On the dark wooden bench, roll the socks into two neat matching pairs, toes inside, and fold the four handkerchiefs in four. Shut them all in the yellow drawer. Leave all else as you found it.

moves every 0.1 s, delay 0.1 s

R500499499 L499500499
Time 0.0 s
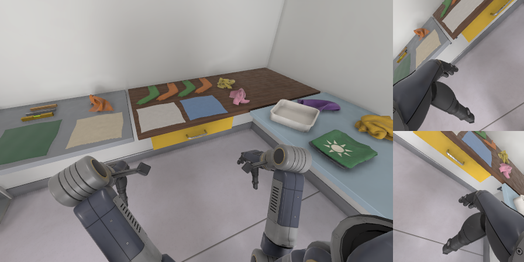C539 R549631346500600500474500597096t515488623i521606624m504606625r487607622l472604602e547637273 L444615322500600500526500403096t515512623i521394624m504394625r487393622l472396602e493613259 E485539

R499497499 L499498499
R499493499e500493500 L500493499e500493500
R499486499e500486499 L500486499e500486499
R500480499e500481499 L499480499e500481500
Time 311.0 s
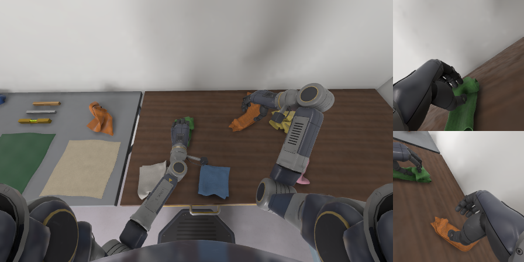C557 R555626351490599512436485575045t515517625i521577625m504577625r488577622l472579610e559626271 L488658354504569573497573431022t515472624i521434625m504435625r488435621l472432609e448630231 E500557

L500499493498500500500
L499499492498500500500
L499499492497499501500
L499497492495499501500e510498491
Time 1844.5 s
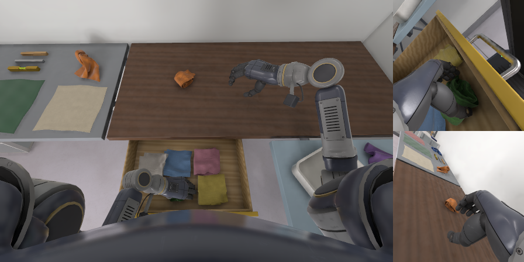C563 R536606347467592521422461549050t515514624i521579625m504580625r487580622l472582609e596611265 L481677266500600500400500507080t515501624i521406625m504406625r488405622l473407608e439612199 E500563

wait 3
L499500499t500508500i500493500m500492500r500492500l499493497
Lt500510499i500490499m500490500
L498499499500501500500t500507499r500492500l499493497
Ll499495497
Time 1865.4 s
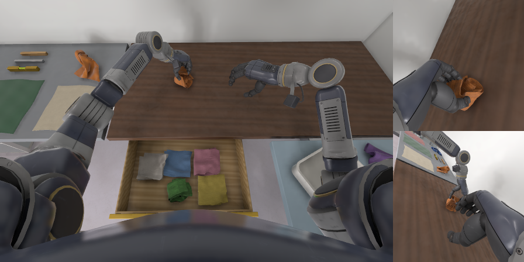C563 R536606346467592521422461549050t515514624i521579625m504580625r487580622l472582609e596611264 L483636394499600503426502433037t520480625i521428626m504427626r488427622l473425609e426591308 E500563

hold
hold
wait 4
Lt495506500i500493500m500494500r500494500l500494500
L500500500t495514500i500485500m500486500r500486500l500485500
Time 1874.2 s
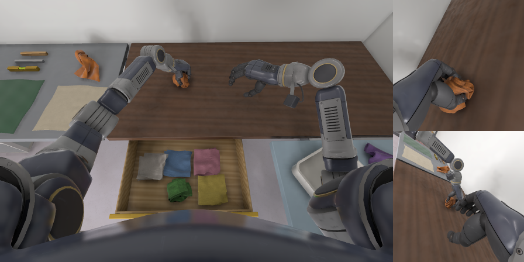C563 R536606346467592521422461549050t515514624i521579625m504580625r487580622l472582609e596611264 L483647393500600503429502430015t515469625i521439625m504440625r487445622l472443609e428595306 E500563

L499496498
L499495498r500501500
L499494497
L499493498m500501500
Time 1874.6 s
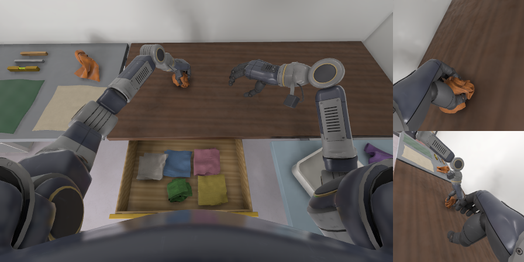C563 R536606346467592521422461549050t515514624i521579625m504580625r487580622l472582609e596611264 L483645393500600503429502430015t515470625i521439625m504440625r487445622l473444609e427595305 E500563

L499493498
L498492497
L498491497
L499491497
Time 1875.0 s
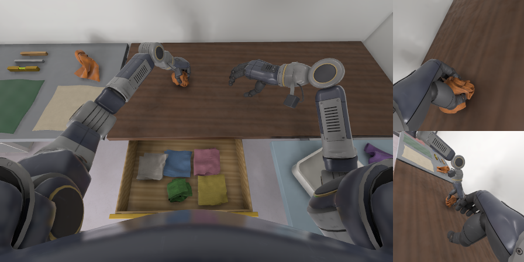C563 R536606346467592521422461549050t515514624i521579625m504580625r487580622l472582609e596611264 L482642392500600503429502430015t515470625i521439625m504440626r487445622l473444609e426595305 E500563

L499491497
L499491497e496494503
L499492498e497494503
L499493498
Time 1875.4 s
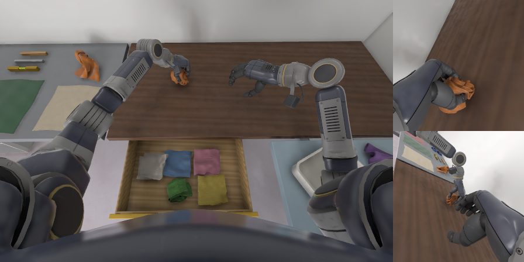C563 R536606346467592521422461549050t515514624i521579625m504580625r487580622l472582609e596611264 L482639391500600503429502430015t515470625i521439625m504440626r487445622l473444609e424593306 E500563

L499494497
L499495498
L499496498
L499496498
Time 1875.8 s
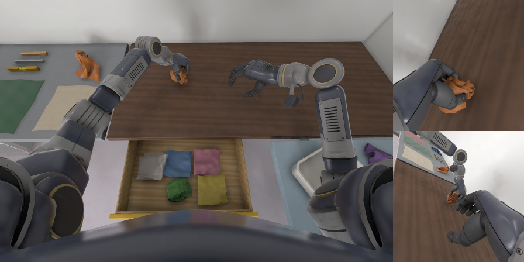C563 R536606346467592521422461549050t515514624i521579625m504580625r487580622l472582609e596611264 L482637391500600503429502430015t515470625i521439625m504440626r487445622l473444609e423593305 E500563

hold
hold
L500499499
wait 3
L498496497
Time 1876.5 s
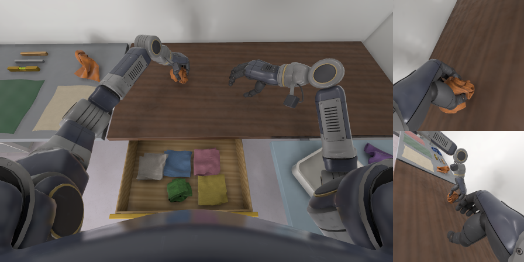C563 R536606346467592521422461549050t515514624i521579625m504580625r487580622l472582609e596611264 L482636391500600503429502430015t515470625i521439625m504440626r487445622l473444609e423593305 E500563

L497494495
L497493494
L497492493499500500500
L497491493
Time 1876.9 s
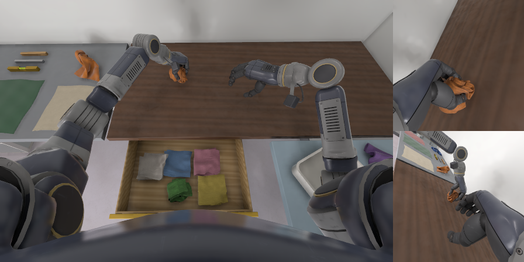C563 R536606346467592521422461549050t515514624i521579625m504580625r487580622l472582609e596611264 L481634389500600503429502430015t515470625i521439625m504440626r487445622l473444609e421593305 E500563

L496491493
L496492492
L496492492
L496491491
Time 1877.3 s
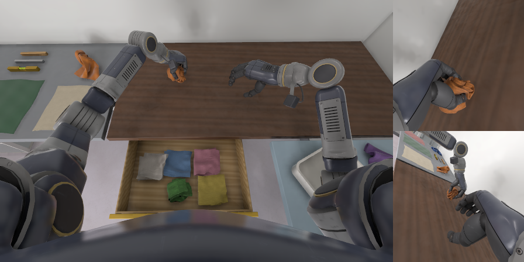C563 R536606346467592521422461549050t515514624i521579625m504580625r487580622l472582609e596611264 L479630386500600502429502430015t515470625i521439625m504440626r487445622l473444609e418594303 E500563

L496492490
L495493490
L494493489
L495494488
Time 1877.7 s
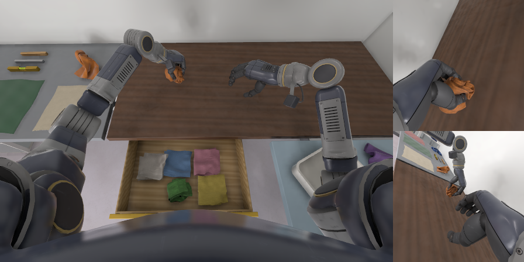C563 R536606346467592521422461549050t515514624i521579625m504580625r487580622l472582609e596611264 L477627382500600502429502429015t515470625i521439625m504440626r487445622l473444609e416595301 E500563

L494497486500501500500
L493498485500503500500
L492499484499505500500
L492499481499506500500e489503491
